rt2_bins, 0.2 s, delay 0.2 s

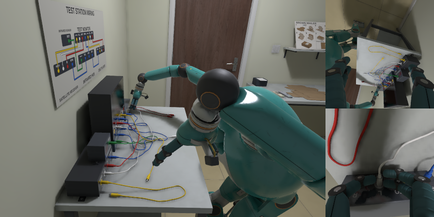R 625 -550 34, 32 8 -94, -7 100 6, 13, tips 0 -16 129, 12 14 130, -12 14 130. L 350 386 298, 12 -41 -90, 96 26 1, 126, tips 0 75 145, 12 -74 147, -12 -74 147. Base. Camera 418 820 613, -1 -92 -38, -100 0 4

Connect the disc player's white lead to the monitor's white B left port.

0 125 128 132 128 128 128 214 128 128 128 128 128 128 128 128 128 128 128 128 128 128 128 0 128 128 128 128 128 128 128 128 128 128 128 128
